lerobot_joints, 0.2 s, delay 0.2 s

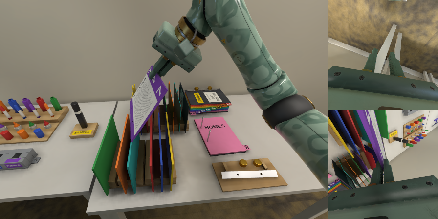R joints 87 25 -38 100 121 -123 118, 539 -72 1173, 33 53 -78, 7 81 58, 5. L joints -16 6 -13 119 38 -95 39, 294 149 662, 19 -22 -96, 8 97 -21, 28. Torso joints 287. Base. Head -12 37. Camera 172 -18 1336, 78 -17 -61, -21 -98 0
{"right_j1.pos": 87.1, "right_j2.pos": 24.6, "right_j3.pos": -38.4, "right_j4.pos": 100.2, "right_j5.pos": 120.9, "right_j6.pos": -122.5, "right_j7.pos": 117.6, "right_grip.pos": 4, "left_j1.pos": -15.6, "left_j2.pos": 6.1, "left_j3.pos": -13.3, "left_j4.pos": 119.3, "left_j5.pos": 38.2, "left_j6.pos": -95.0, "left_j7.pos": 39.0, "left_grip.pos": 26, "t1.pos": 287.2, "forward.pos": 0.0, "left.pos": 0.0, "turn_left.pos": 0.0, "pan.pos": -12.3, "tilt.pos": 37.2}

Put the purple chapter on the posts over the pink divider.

{"right_j1.pos": 69.6, "right_j2.pos": 33.2, "right_j3.pos": -17.4, "right_j4.pos": 99.6, "right_j5.pos": 126.0, "right_j6.pos": -115.0, "right_j7.pos": 98.6, "right_grip.pos": 0, "left_j1.pos": -15.6, "left_j2.pos": 6.1, "left_j3.pos": -13.3, "left_j4.pos": 119.2, "left_j5.pos": 38.1, "left_j6.pos": -94.9, "left_j7.pos": 39.0, "left_grip.pos": 26, "t1.pos": 287.3, "forward.pos": 0.0, "left.pos": 0.1, "turn_left.pos": 0.0, "pan.pos": -12.3, "tilt.pos": 37.2}
